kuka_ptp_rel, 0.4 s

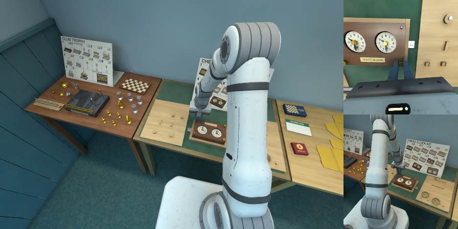R joints -15 39 113 -1 28 13, 529 126 66, 0 -1 -100, -5 100 -1, 14. Torso joints 520. Base. Camera -3 166 764, 60 13 -79, 21 -98 0

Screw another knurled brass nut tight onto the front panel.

PTP_REL {A1 0.00, A2 0.01, A3 0.00, A4 0.06, A5 -0.03, A6 48.32}
GRIP(8.9)
